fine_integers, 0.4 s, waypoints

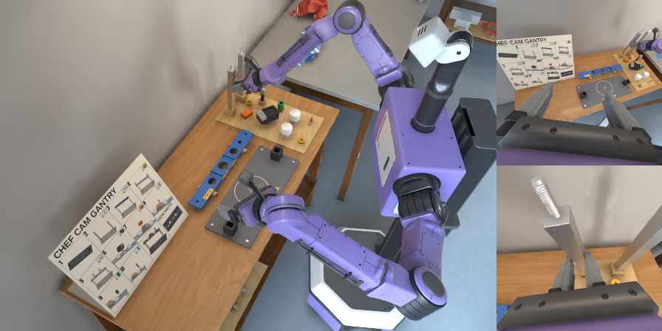R 643 -414 143, 76 -27 -60, -30 -95 6, 22. L 550 313 407, 51 -57 -64, -75 -67 0, 94. Camera 489 899 1269, 4 -63 -78, -100 -8 1
64257,-41350,14298,26277,-3583,13060,2228,55049,31307,40722,23490,-10506,10925,9400

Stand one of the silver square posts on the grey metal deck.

64843,-43216,14094,27008,-4868,12458,0,55042,31320,40714,23479,-10532,10867,9400
